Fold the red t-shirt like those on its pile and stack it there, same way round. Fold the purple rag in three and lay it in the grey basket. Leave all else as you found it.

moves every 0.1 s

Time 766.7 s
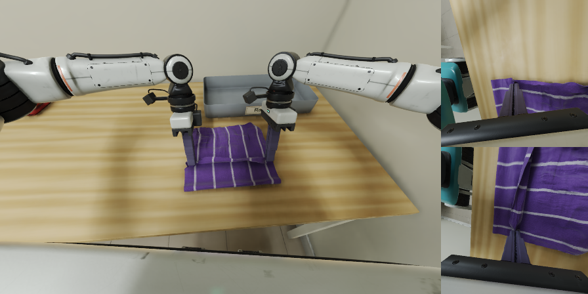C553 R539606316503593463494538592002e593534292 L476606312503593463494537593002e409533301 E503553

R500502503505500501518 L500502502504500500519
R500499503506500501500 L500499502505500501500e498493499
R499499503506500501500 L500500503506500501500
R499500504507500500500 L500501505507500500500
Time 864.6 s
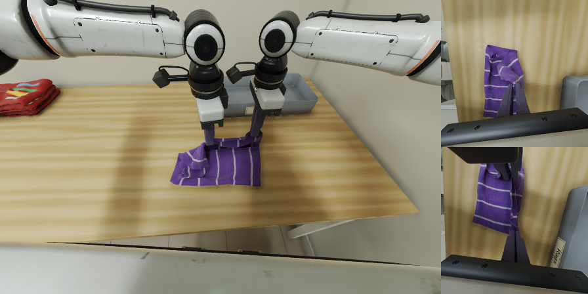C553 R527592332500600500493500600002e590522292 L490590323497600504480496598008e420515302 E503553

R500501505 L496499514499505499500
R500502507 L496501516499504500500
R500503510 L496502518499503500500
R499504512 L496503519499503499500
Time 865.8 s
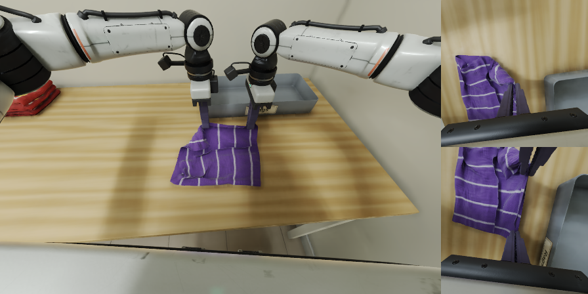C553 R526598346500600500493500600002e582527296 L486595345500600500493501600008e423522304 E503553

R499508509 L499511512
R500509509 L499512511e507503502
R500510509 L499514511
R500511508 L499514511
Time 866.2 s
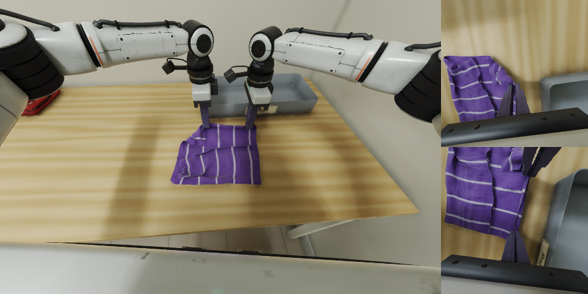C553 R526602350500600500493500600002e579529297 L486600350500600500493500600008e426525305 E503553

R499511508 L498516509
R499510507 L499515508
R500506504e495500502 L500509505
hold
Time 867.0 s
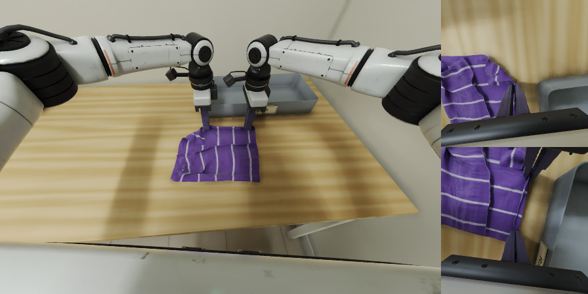C553 R526606353500600500493500600002e576531298 L486606353500600500493500600008e428528306 E503553

R500501501500500500528 L500502501500500500522
R500500504 L500501503
R499500505500500500512 L500501504500500500528
R499500505 L500500504
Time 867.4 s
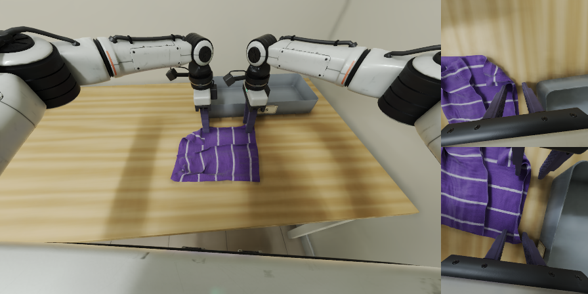C553 R526607354500600500493500600042e575531298 L486606354500600500493500600042e429529306 E503553

R500500504 L500499503
R500496502 L500495501
R500491500 L499491499
R500485498 L498486496
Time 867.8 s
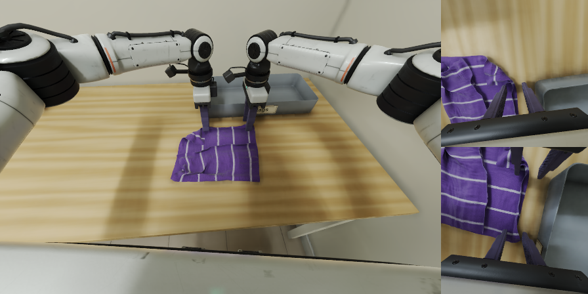C553 R526604355500600500493500600042e574531298 L485604354500600500493500600042e429528306 E503553

R500482497 L497483495
R500483496 L498484494
R499486495 L497487492
R499492492 L494492487
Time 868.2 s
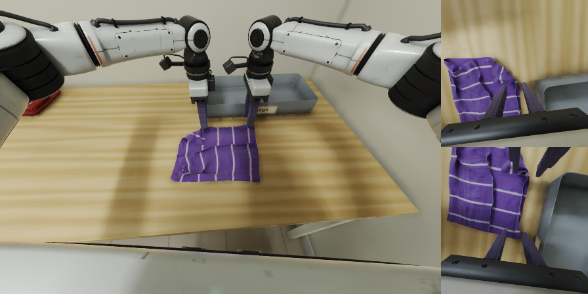C553 R525597353500600500493500600042e576527298 L484597351500600500493500600042e426525305 E503553

R500496488 L491496482e482492495
R501497484 L488498475e477491493
R500497480e514493495 L486498469
R499498478 L483498467
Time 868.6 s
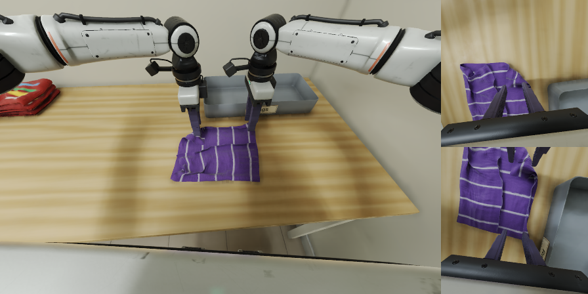C553 R526596345500600501493499600042e581525296 L478596339500600501493499600042e415521302 E503553

R499499478 L483498466
R499499480 L485499469
R500499482 L488500474
R500501485 L490501480
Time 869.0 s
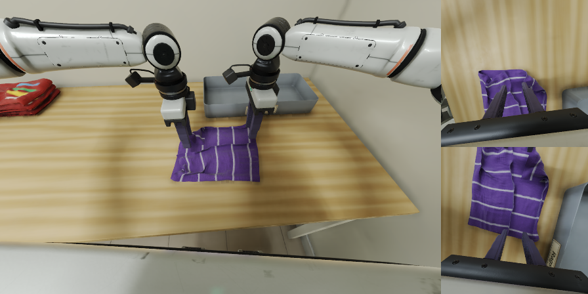C553 R525595337500600501493499600042e586524294 L472596327500600501493499600042e404520297 E503553

R500502489 L492501484
R500503490 L494502486
R500504491 L494504487e494498496
R500505493 L495505489
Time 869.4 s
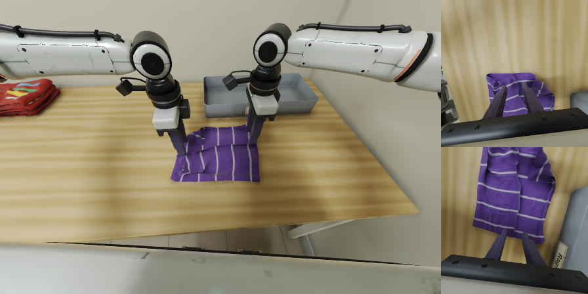C553 R525597333500600500493500600042e589524293 L469597321500600500493500600042e400520295 E503553

R500505494 L496505492
hold
R500501499 L500501499
hold
hold
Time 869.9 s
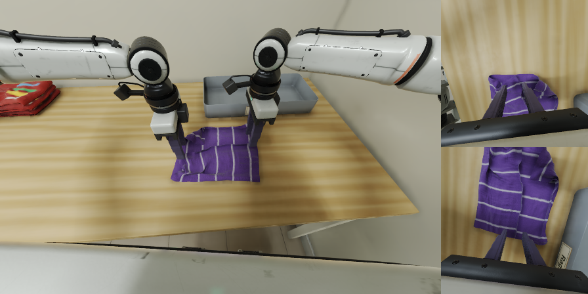C553 R525598332500600500493500600042e589525293 L468598319500600500493500600042e398520294 E503553

R500503499501500501500 L500503501501500500500
R499506499502500501496 L501507502502500500497
R499508499502500500500 L501508502502500501500
R500508499502500500494 L501508502502500501500
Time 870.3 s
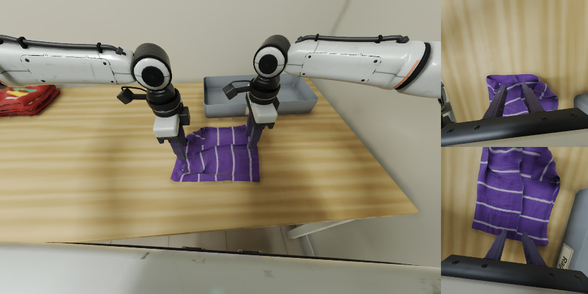C553 R525601331500600503493497600040e590526293 L469601320500600502493498600042e399521294 E503553

R500508499502500500500 L501508502503500500500
R500508500502500500500e502499499 L501508502
R500508500502500500500 L500508501501500500500
R500508500 L500508500
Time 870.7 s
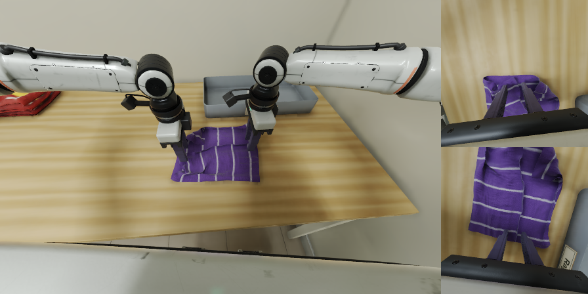C553 R525604331500600506493494600036e591527292 L469605321500600505493495600039e399523295 E503553

R500509500 L500508500
R500509500 L500509500
R500508500 L500509500
R500508500500500500495 L500508500500500500493
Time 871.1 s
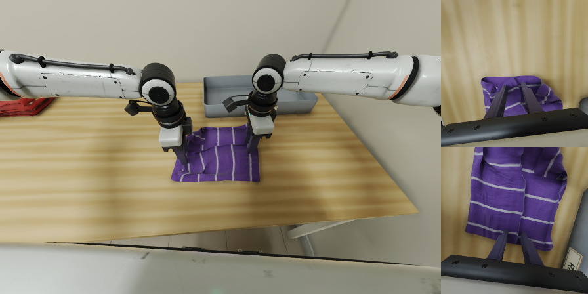C553 R525608331500600506493494600036e591529293 L469608321499600505493495600039e399525295 E503553

R500505499 L500505499
R500502498500500500489 L500502498501500500487
R500502498 L500502498
R500501498501500500493 L500501497501500500492
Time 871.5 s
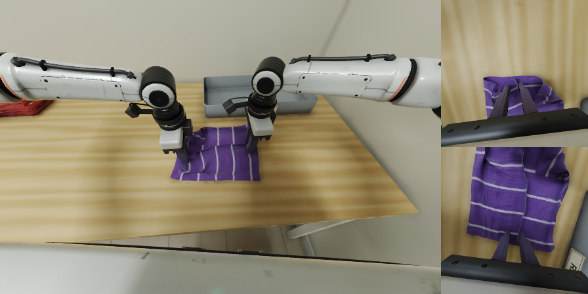C553 R525609330500600506493494600018e591529293 L469609320500600506493494600019e399525295 E503553

R501502497 L500501496
R501502496501500500495 L499502496501500500494
R501501496501500500500 L499501496501500500500
R500501496501500501494 L500501496501500500494
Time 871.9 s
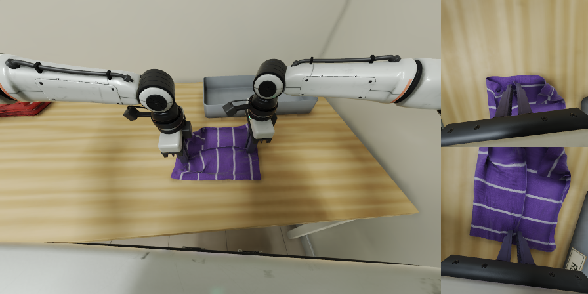C553 R525609329500600508493492599004e592529292 L469609318500600508493492599006e399525295 E503553

R500501496502500501494 L500501495502500500494
R501501495503500500495 L500501495504500501495
R501501495504500500500 L500501495504500501500
R500500496504500501500 L500500496504500500500
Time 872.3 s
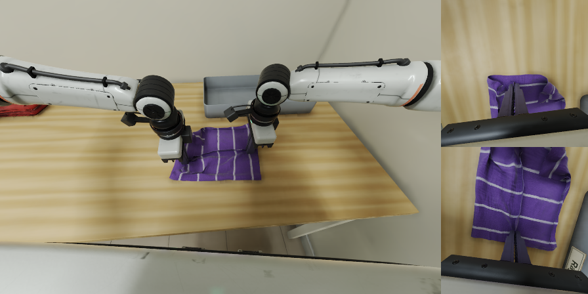C553 R525608327499599513493487599004e594528291 L469609316499599513493487599003e398525295 E503553

R500498498503500500500 L500498498
R500496500 L500496500
R500493501 L500493501e501492499
R500491501 L500491501e502491499
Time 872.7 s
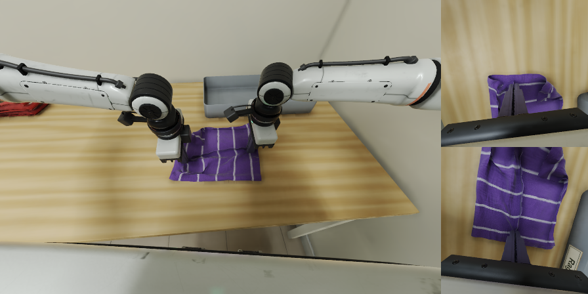C553 R525606327499599515493485599002e595527290 L469606316499599514493486599003e398523294 E503553

R501491500498500500500 L500491501499500500500e501494499
R500491499497500500500 L500491501497500500500e499496499
R500490499497500500500 L499490502497500500500e500497499
R500489498497500500500 L499489503497500500500
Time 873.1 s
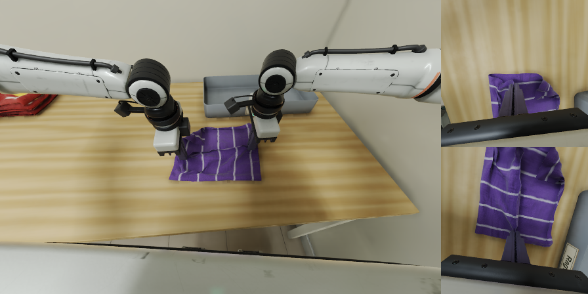C553 R525602326499599511493489599002e595525290 L469602317499599511493489599003e398520294 E503553

R500488498496500500500 L499488504497500500500
R500489498496500499500 L498489504497500500500
R500494498 L499493503498500500500
R500498499
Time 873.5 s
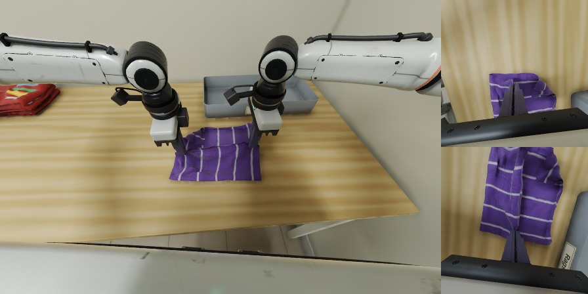C553 R525598326500600507493493600002e594524291 L469598318500600507493493600003e398519293 E503553

L500500500
hold
R500499500 L500499500
R501492498e502493498 L499492499
R501484496499501500500e502489497 L499484499499501500500
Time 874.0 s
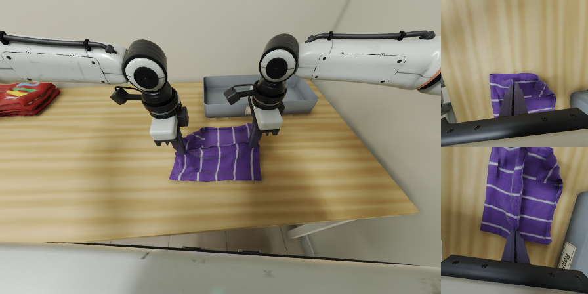C553 R525597325500600507493493600002e594523290 L469597318499600507493493599003e397519293 E503553

R501481494e502489497 L499481498
R501482492499502500500 L499482498499501500500
R501483490 L498483498499501500500
R501485488499501500500 L498485497499501500500
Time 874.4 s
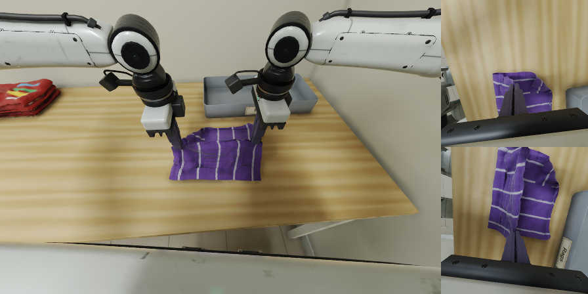C553 R526589322499600506495494600002e595519289 L468589317500600506495494600003e396516292 E503553

R501486488499501500500 L498486496
R501487486499501500500 L499487495499502500500
R501488484 L499488492
R501489482 L498489488
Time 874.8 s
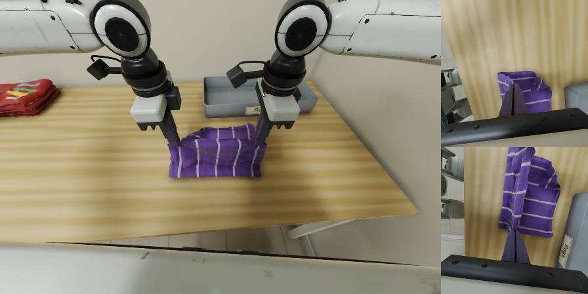C553 R526583316499600505496495600002e597516287 L467583315500600505497495600003e395514290 E503553

R500489479 L498489483
R499490476 L499490479
R499492475e504490494 L500493476
R500496475 L500496476e497492494
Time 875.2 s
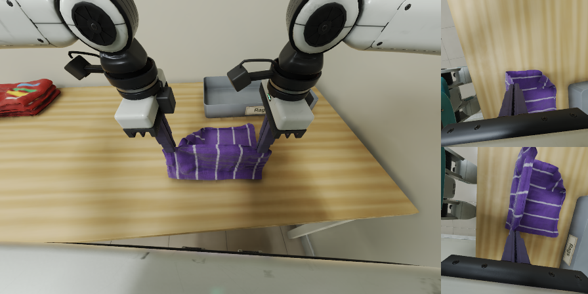C553 R526579306499600506496494600002e599512285 L467579306500600505497495600003e393511288 E503553

R500499476 L500499476
R500502477 L499502477
R500505477 L499505477
R500507478 L500507478
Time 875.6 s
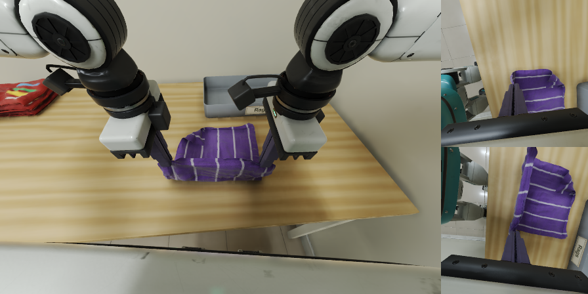C553 R526579295499600505496495600002e601511283 L467579296500600505497495600003e392509286 E503553

R500508480 L501508480
R500510483 L501510483
R500513486 L500513486
R500516488 L500515488
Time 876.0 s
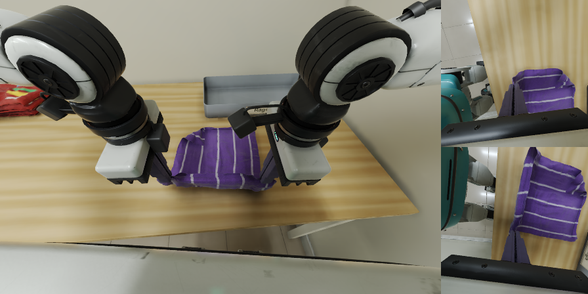C553 R526584287499600505496495600002e601512283 L467584288500600505497495600003e392510286 E503553

R500515491 L500515491
R500512495 L500513495
R500507501498500500500 L500507501498500500500
R500503508496500500500 L500502508496500500500
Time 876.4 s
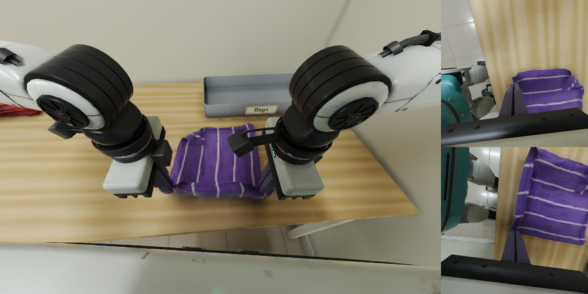C553 R526589285499600504496496600002e601515285 L467589286500600504497496600003e392513288 E503553

R500500516495500499500 L499500516495500500500
R500500521495500499500e497502502 L499500521496500500500e499502501
R500500523496500500500 L499500523496500500500e501500501
R500500523496500500500 L500500523496500500500e502503503
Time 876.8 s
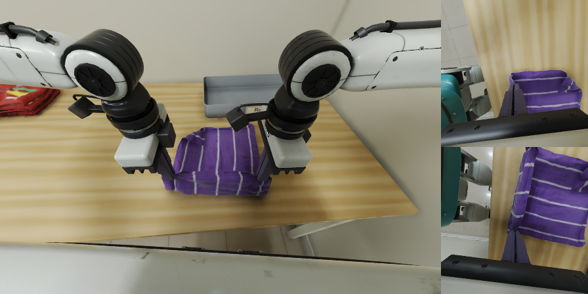C553 R526589292500600497496503600002e600517286 L467589293500600497497503600003e392514288 E503553

R500502522496500499500 L500502522496500500500
R500504521496500499500 L500504521496500500500
R501507520496500500500 L500507521496500499500
R501509520496500500500 L501509520496500499500
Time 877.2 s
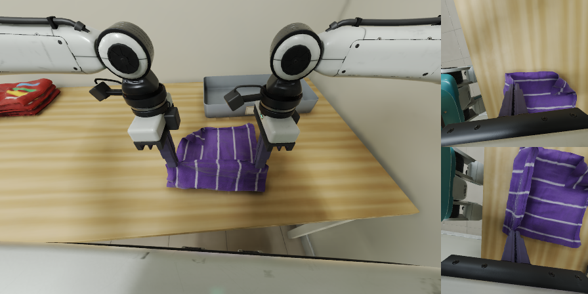C553 R526591303501599490496510599002e597520288 L467591304501599490497510599003e394517290 E503553

R500510519496500500500 L500510519496500500500
R500510517496500499500 L500510517496500500500
R500510515497500499500 L501510515496500500500
R501511514497500500500 L500511513497500500500
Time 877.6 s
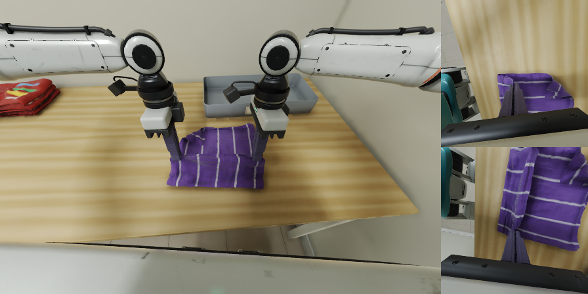C553 R526595311501599483496517599002e593523291 L467595311501598483497517598003e398521294 E503553

R501511512497500500500 L500511512497500500500
R500512511497501500500 L500511511497500499500
R500512510497500500500e490503505 L500512510497499499500
R500512509497500500500e490504505 L500513509497499500500
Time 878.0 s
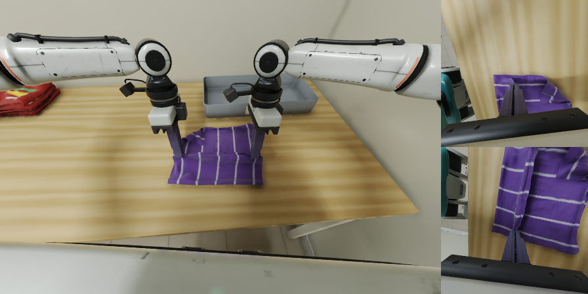C553 R526600316501598478496522597002e590527293 L467600316502598478497522597003e400525296 E503553

R500512508497500499500 L500513508497500500500
R500513505497500499500 L500513506497500500500e508504505
R500508503498500500500 L500508504
hold
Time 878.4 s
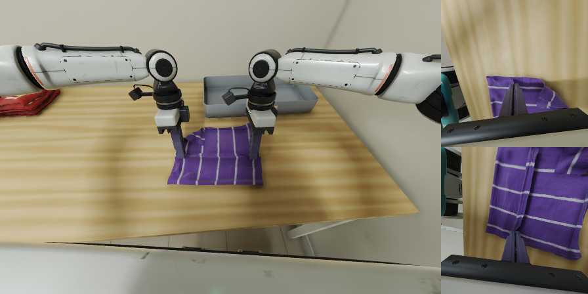C553 R526605318502596474497526596002e587530294 L467605319502597474496526596003e403527298 E503553

L500500499
hold
hold
hold
L500499500
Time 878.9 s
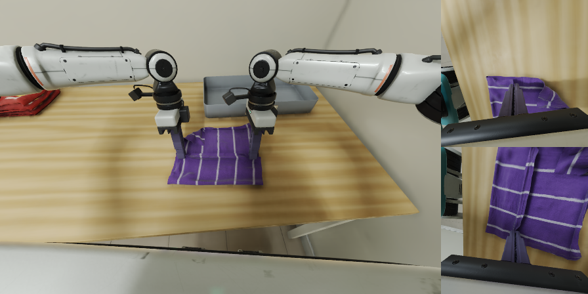C553 R526605318502597474497526596002e587530295 L467605319502597474496526597003e403527298 E503553

hold
hold
hold
R500501502503500500514 L500500501503501500513
R500501503506500501522 L500501503506501500522
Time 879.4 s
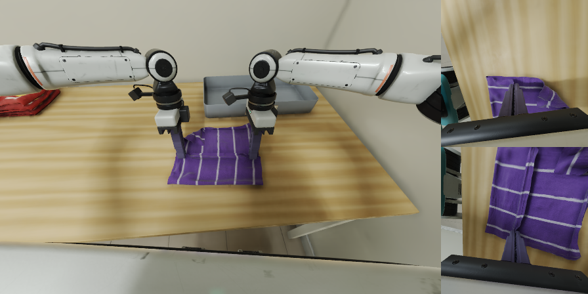C553 R526605319502597476497524597002e587529294 L467605319502597476497524597003e403527297 E503553

R500501503508500501500 L499501504508500501500
R499501504509500501530 L499501504509499501521
R499501504510500500500 L500500504510500501500
R500500503510500500500 L500500504510500500500
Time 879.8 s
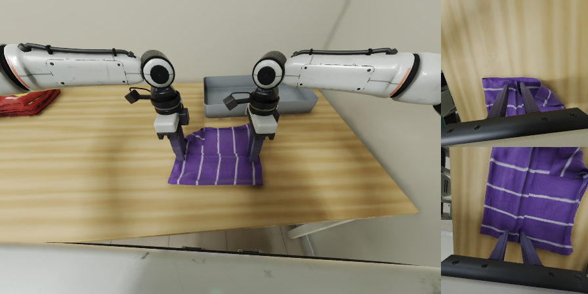C553 R526606320501599489497511599032e591528293 L467606321500599489496511599032e400525296 E503553

R501502502509500501500 L500502503509500500500
R500504502507500501500 L499504502507500501500
R500505502506500500500 L500505501507500501500
R500504501506500500500 L500504501506500501500
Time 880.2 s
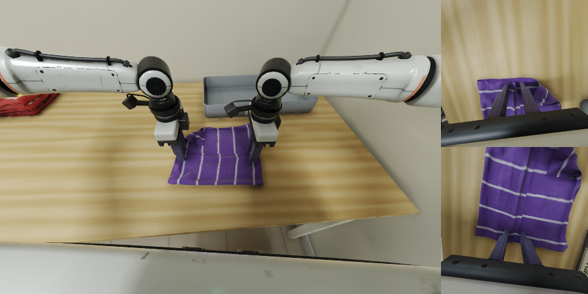C553 R526607321500600501496499600032e594527291 L467607322500600502496498600032e398524295 E503553

R500502502504500501500 L500502502504500500500
R500501504 L500501505
R500501507 L500501507
R500500509 L500501509
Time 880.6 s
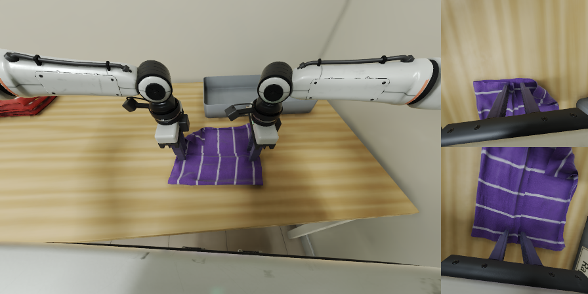C553 R526608323499600505496495600032e595528291 L467608324500600505496495600032e398524295 E503553

R500500510 L500500510
R500500510 L500500510
R499500508 L500500508
R499500506 L500500506
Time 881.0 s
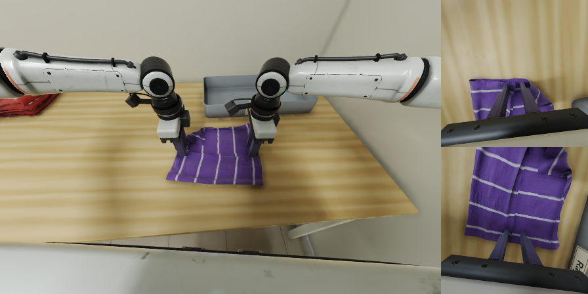C553 R526608327499600505497495600032e593528292 L467608328500600505497495600032e399525295 E503553

R500498504 L500498504
R500496502 L500496502
R500493500 L500493500499500500500
R500490499498500500500 L500490499498500500500e500493499
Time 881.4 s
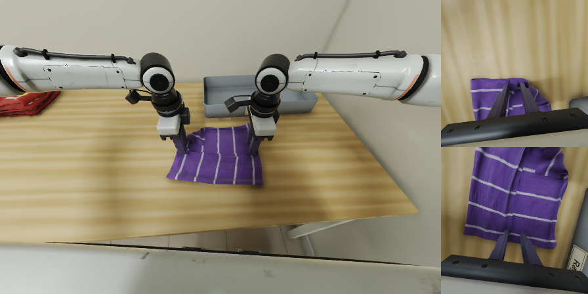C553 R526606328499600505496495600032e593528292 L467606329500600504496496600032e400524296 E503553

R500487499 L499487499498500500500e501491499
R499486498498500499500 L499486499498500500500
R499487498498500499500e495490501 L499487498498500500500
R499489499497500500500 L500489498498499500496
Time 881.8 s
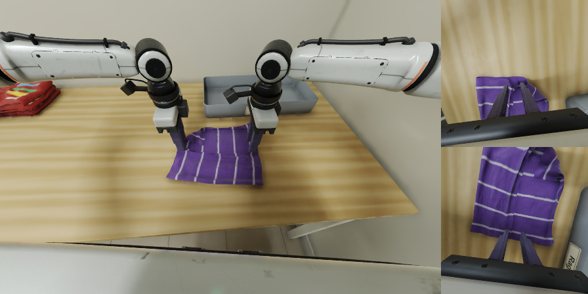C553 R525601327500600502496498600032e592524292 L467601328500600502496498600032e400521295 E503553

R500492501 L502492499498495500500
R501495503 L505495500499491500491
R501496506 L508496499500489500500
R502497508 L512497499500489500496
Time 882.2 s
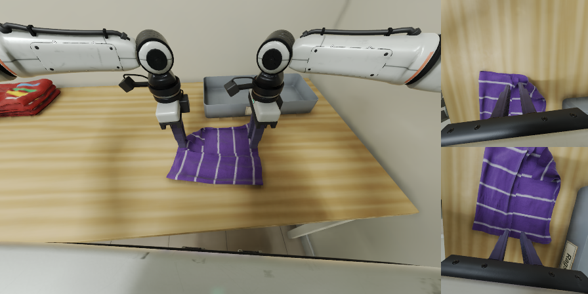C553 R526598328500600500496500600032e591523292 L468598328500600500487500599023e401520296 E503553

R503497510 L515497500500489500500
R504498512 L518498500500489500495
R504499513 L520498500500488500500
R504499513 L521499500500489500500
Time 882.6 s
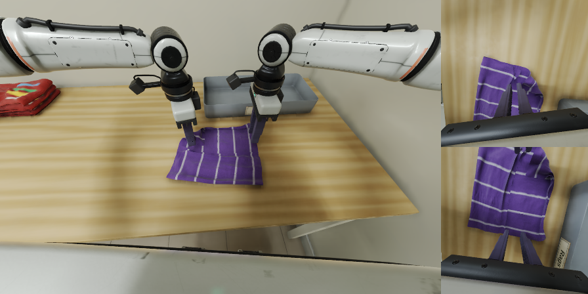C553 R527597334500600499496501600032e590524293 L476597328500600500468500595014e408519299 E503553

R502500509 L513500500500494500500
L504500499e503496500
hold
hold
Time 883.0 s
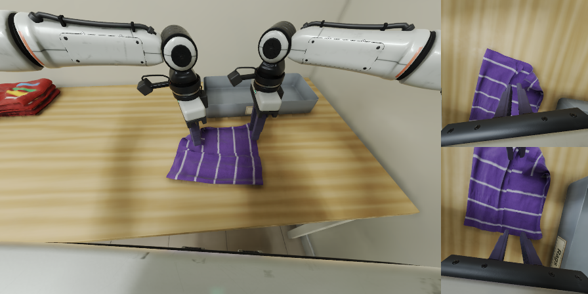C553 R528596336500600500496500600032e589524293 L480596327499600500463500593014e411518300 E503553

hold
hold
L505504503500497500500
L509508504500493500500
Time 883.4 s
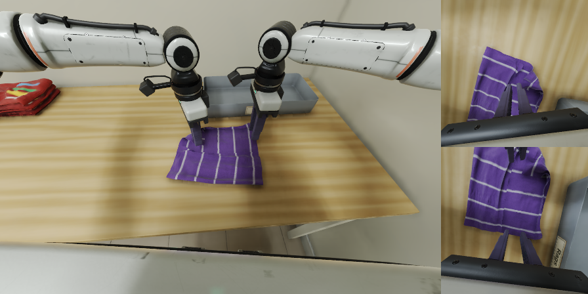C553 R528596336500600500496500600032e589524293 L481597328500600500460500592014e412518300 E503553

L510510504501492500500
L509509504501493500500
L508508504501493500500
L507509503501492500500
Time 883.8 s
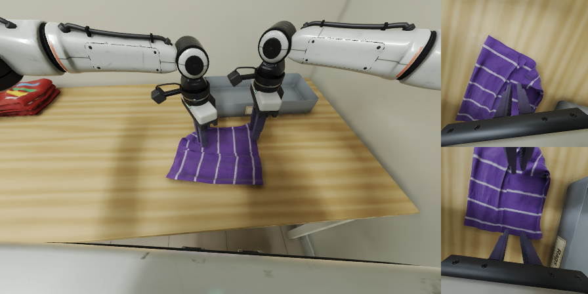C553 R528596336500600500496500600032e589524293 L485601330499600501449499586014e416520302 E503553

L506509502501492500500
L504508502500493500500
L503508502500493501500
L502508501501493501500
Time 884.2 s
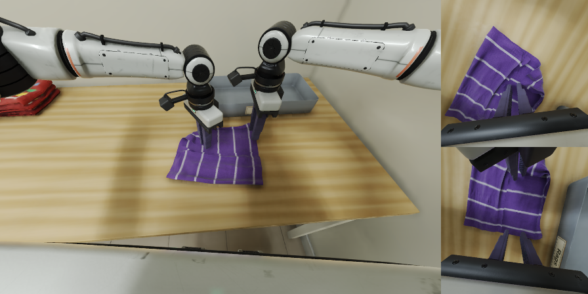C553 R528596336500600500496500600032e589524293 L487605331498600501440498580014e419522303 E503553

L501508500501496500500
L500508500
L500508501
L500507501500500500508
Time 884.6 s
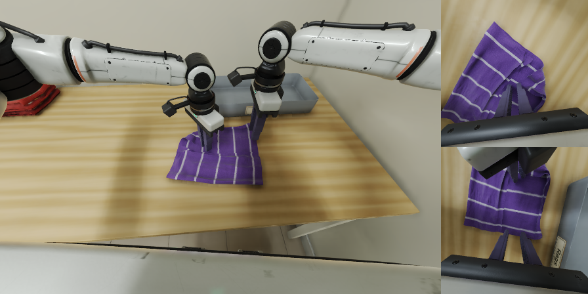C553 R528596336500600500496500600032e589524293 L487609331498600502438497578014e419524303 E503553

L498504501
L497502503499500500517
R500500500 L497502504
L497501504500500499525
